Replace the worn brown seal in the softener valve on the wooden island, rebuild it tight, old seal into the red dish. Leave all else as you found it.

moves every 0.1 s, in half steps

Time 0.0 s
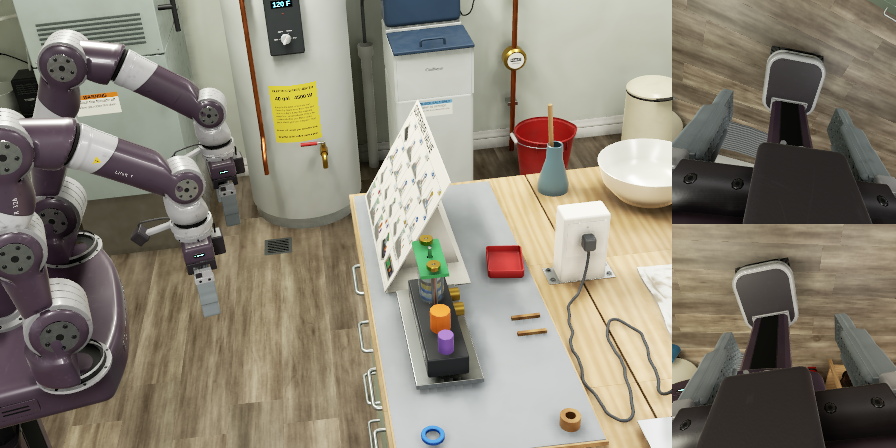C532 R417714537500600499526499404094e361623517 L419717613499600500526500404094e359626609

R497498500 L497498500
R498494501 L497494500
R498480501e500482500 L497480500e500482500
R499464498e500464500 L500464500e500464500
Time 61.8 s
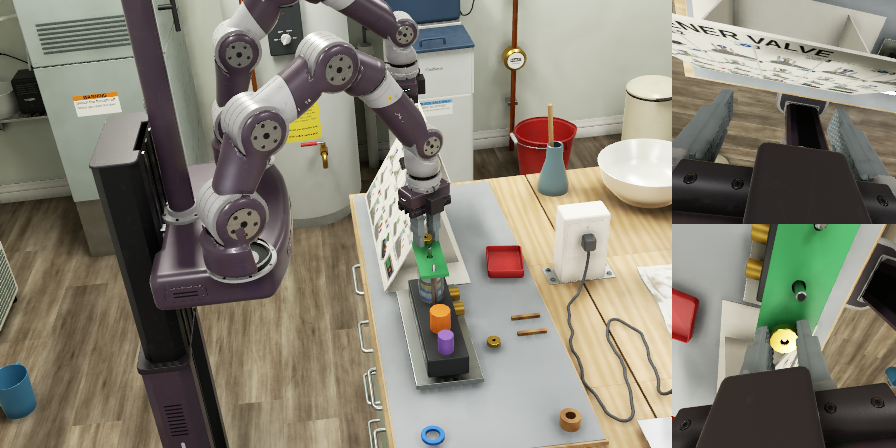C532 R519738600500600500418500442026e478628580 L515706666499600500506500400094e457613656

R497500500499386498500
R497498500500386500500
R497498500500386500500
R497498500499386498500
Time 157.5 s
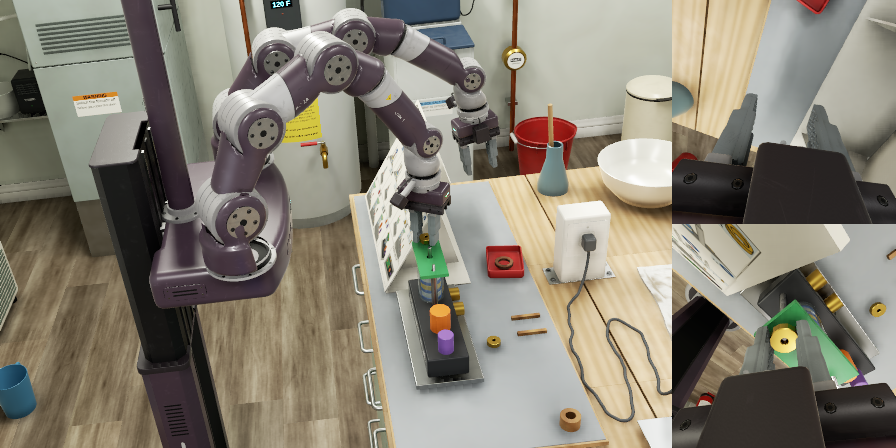C532 R519738600500600499584499445025e477628580 L557734664511599501403511478051e489645658

R500500500503606500500
R500500500501608502500
R499500498503608500500
R499500498502606499500
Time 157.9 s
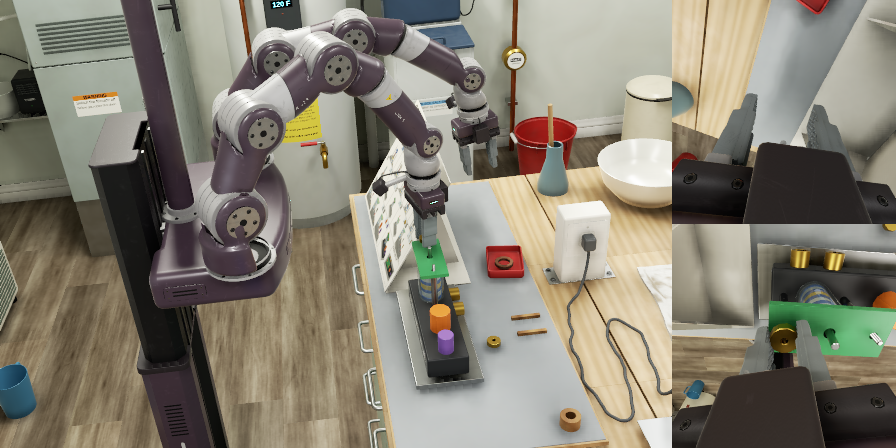C532 R519738600500600500521500402025e477628580 L557734664511599501403511478051e489645658

R499500498501606502500
R499500498503606500500
R499500498502608499500
R499500498500608500500
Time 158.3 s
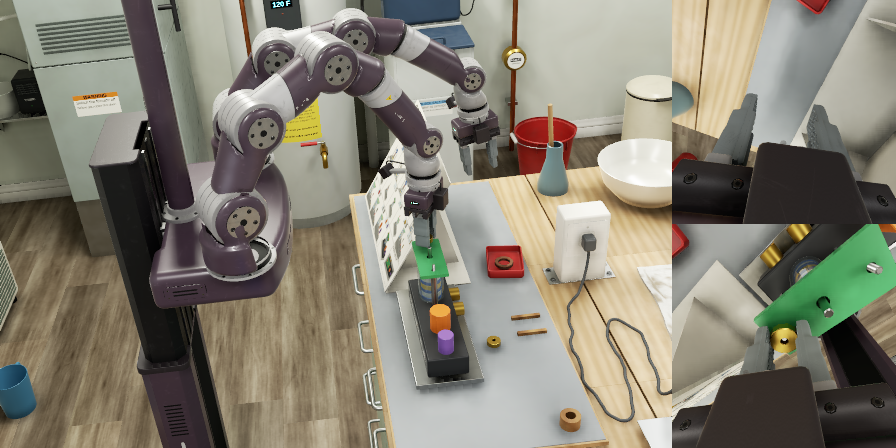C532 R519738600500600500446500416025e477628580 L557734664511599501403511478051e489645658

R499500498502608499500
R499500498502606499500
R499500498500606500500
R499500498502606499500
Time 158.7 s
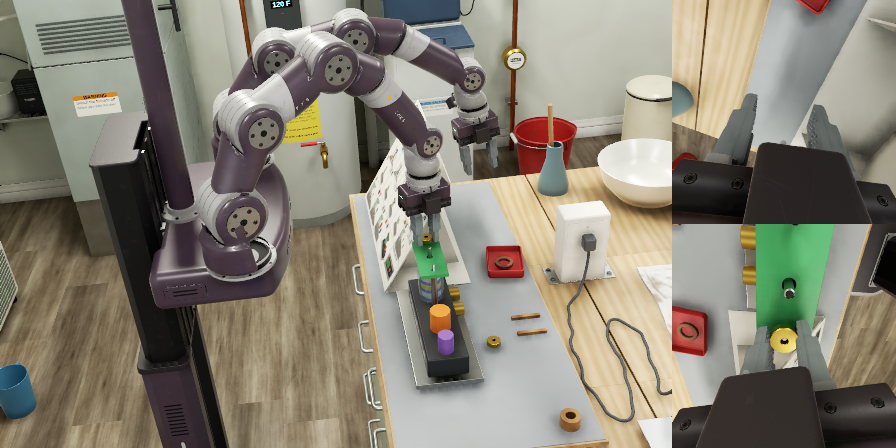C532 R519738600500600499402500478025e478628580 L557734664511599501403511478051e489645658

R499500498502608499500
R499500498500608500500
R499500498500600500500
R499500498502564499500
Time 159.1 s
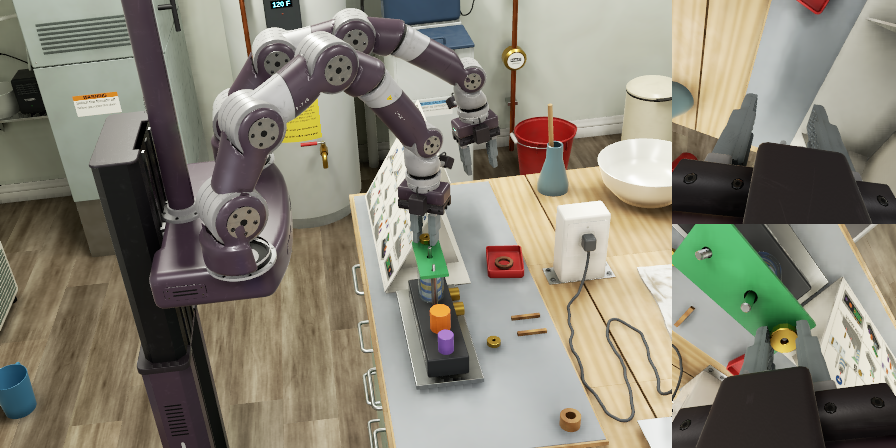C532 R519738600500600499415500552025e478628580 L557734664511599501403511478051e489645658

hold
hold
R499500498500500500500
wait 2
R499500498500496500510
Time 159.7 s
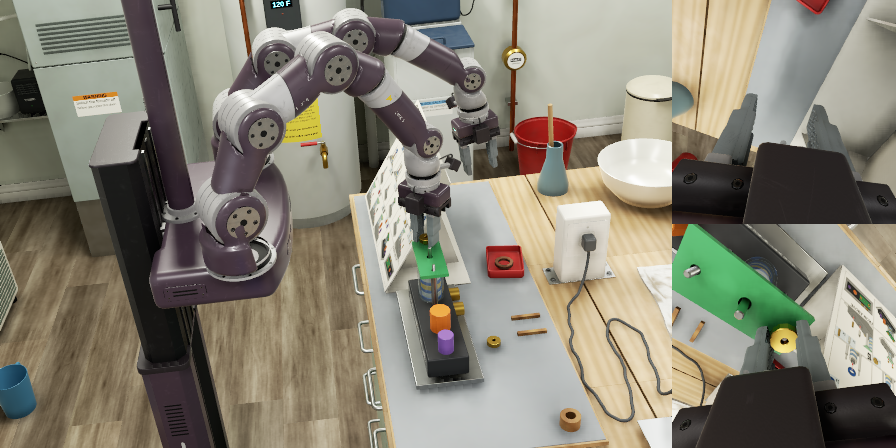C532 R519738600500600500421500561025e478628580 L557734664511599501403511478051e489645658

R497500500500484500509
R497500500500446500500
R496498498500410500500
R498496497500390500500
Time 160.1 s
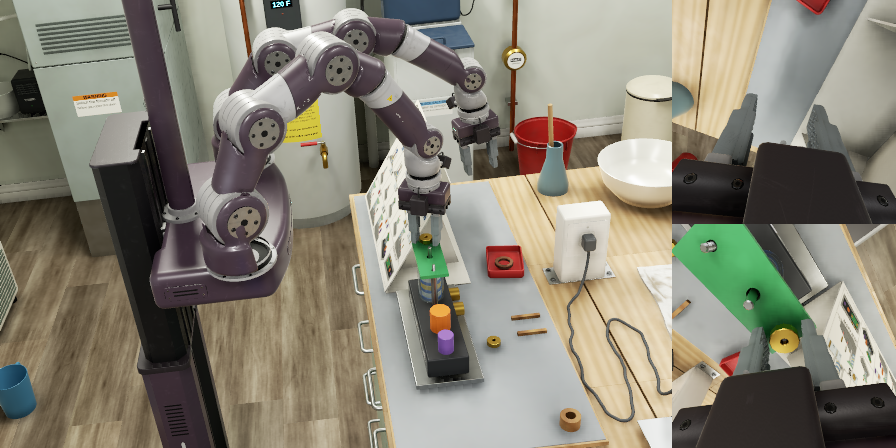C532 R519738600500600499408500538034e478628580 L557734664511599501403511478051e489645658

R499498498500386500500
R499498498502386499500
R497498500500386500500
R497498500500386500500
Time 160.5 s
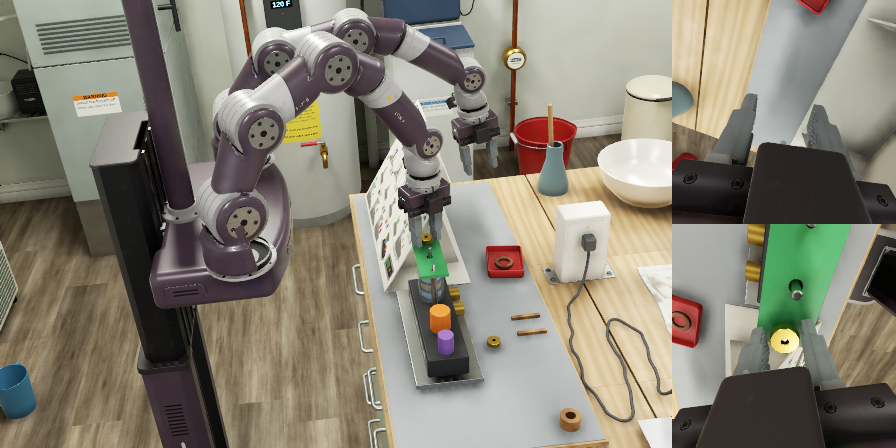C532 R519738600500600500414500449034e477628580 L557734664511599501403511478051e489645658

R497500500500386500500
R499500498500386500500
R498498497499386498500
R498498497499386498500
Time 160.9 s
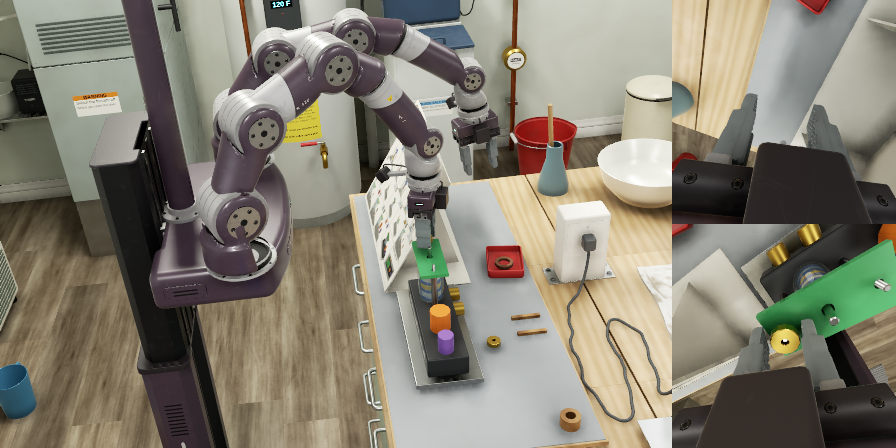C532 R519738600500600500470500405034e477628580 L557734664511599501403511478051e489645658

R497498500500386500500
R497498500500386500500
R499498498500386500500
R499498498499386498500
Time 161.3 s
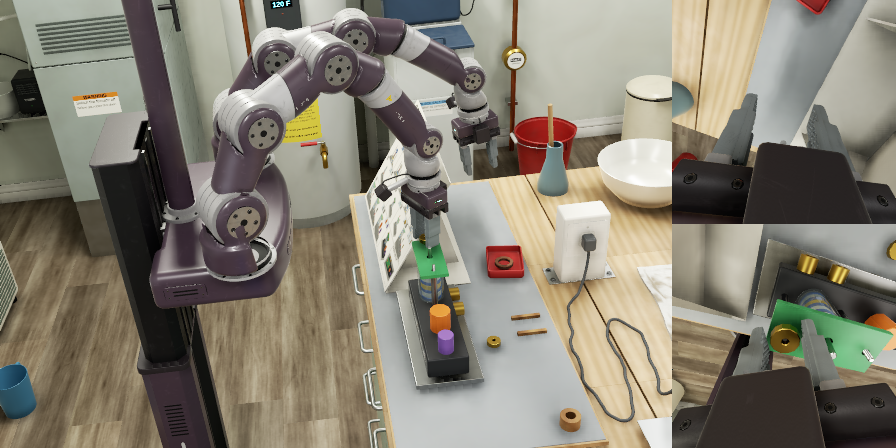C532 R519738600500600500550500414034e477628580 L557734664511599501403511478051e489645658

R499500498499386498500
R496500498500386500500
R496498498500386500500
R499498498499388498500
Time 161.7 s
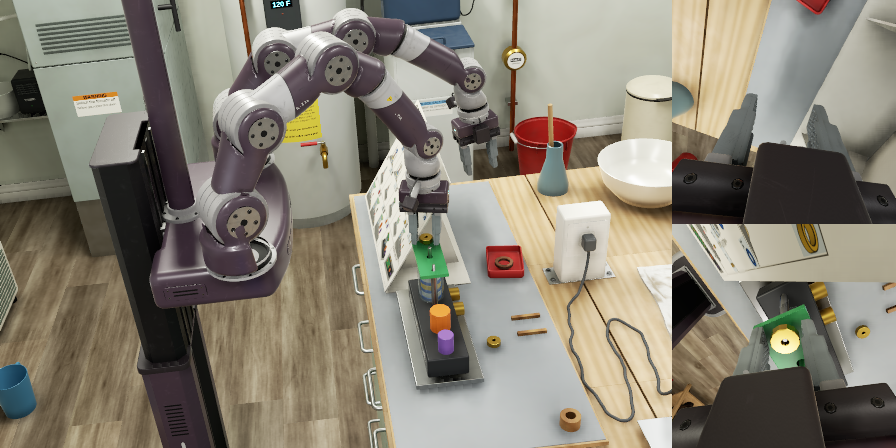C532 R519738600500600500599500489034e477628580 L557734664511599501403511478051e489645658

R499498498499386498500
R497498500500386500500
R497498500500386500500
R499498498500386500500
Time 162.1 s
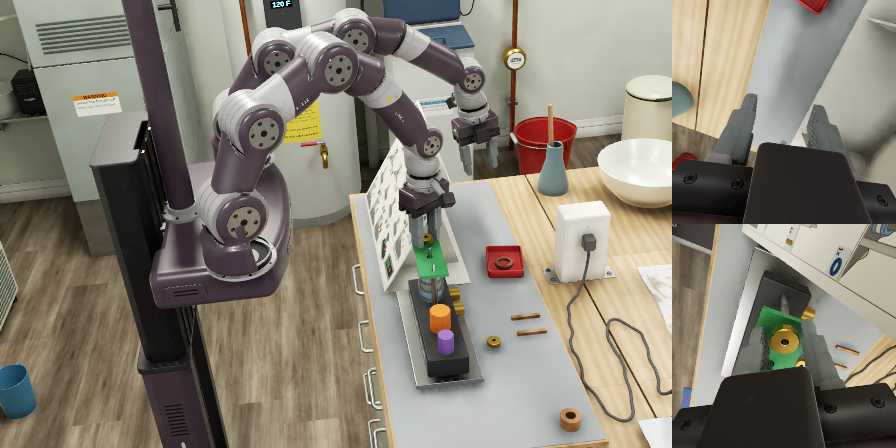C532 R519738600500600500575500566034e478628580 L557734664511599501403511478051e489645658

R499498498500386497500
R499498498500386497500
R496498498500394500500
R496500498500430500500
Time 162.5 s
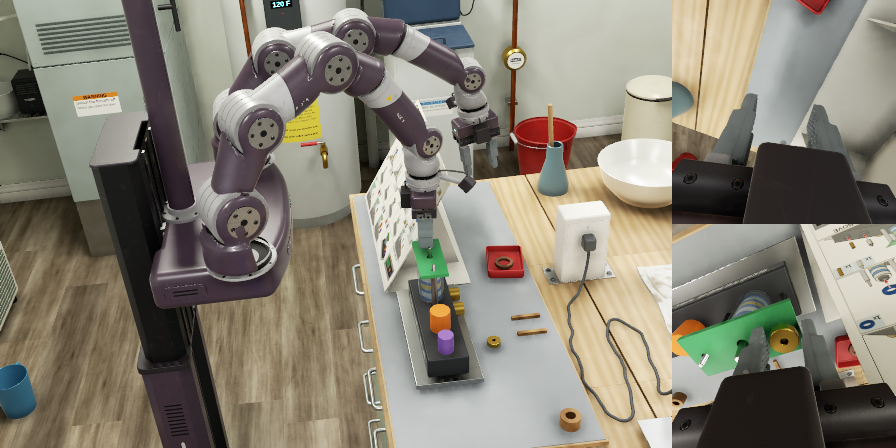C532 R519738600500600500503500600034e477628580 L557734664511599501403511478051e489645658

R499500498500470500488
R499498498500496500500
R499498498500514500500
R499498498500552500500
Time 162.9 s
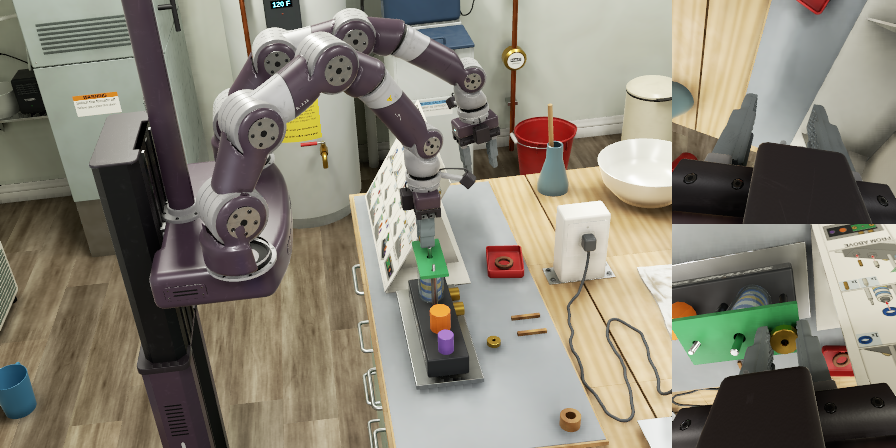C532 R519738600500600500494500600026e478628580 L557734664511599501403511478051e489645658

R499498498500590500496
R499498498500612500500
R499498498500614500500
R499498498500614500500
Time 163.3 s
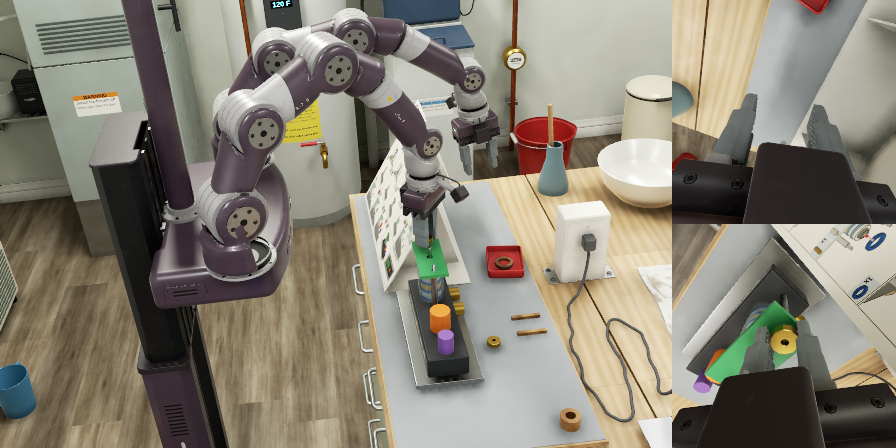C532 R519738600500600500562500578026e478628580 L557734664511599501403511478051e489645658

R499498498500614500500
R499498498500614500500
R499498498500614500500
R499498498501614502500
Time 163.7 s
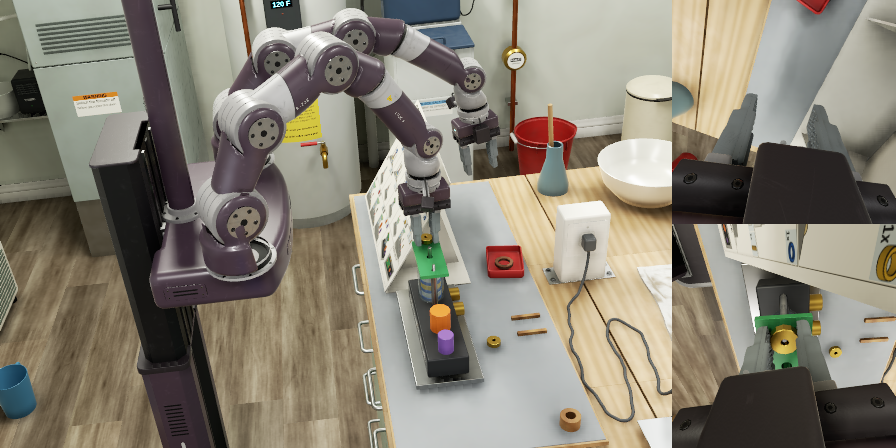C532 R519738600500600499599500517026e478628580 L557734664511599501403511478051e489645658

R499498498503614500500
R499498498500616500500
R499498498500616500500
R496498498501616502500
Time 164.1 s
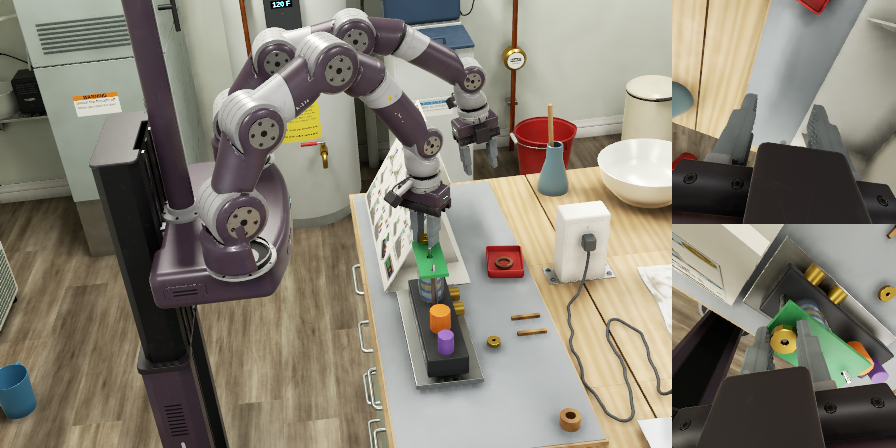C532 R519738600500600499572500431026e478628580 L557734664511599501403511478051e489645658

R497498500503616500500
R497498500502614499500
R497498500500614500500
R497498500501614502500
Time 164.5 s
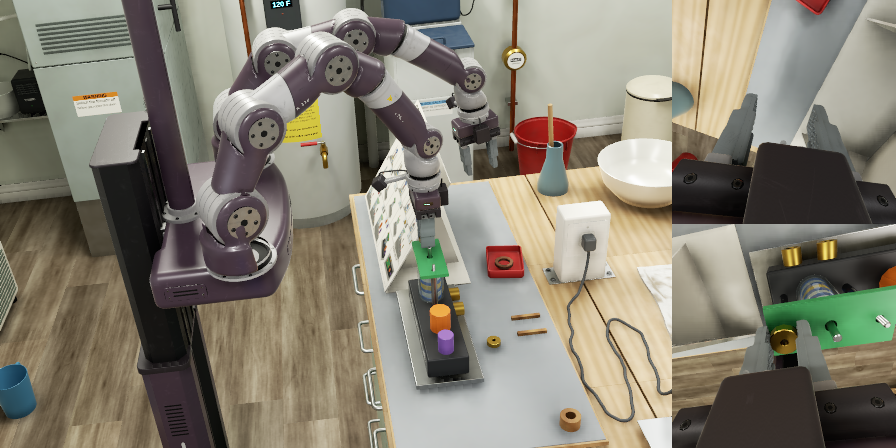C532 R519738600500600499507499400026e478628580 L557734664511599501403511478051e489645658

R497498500503616500500
R497498500502614499500
R497498500502614499500
R497498500502616499500
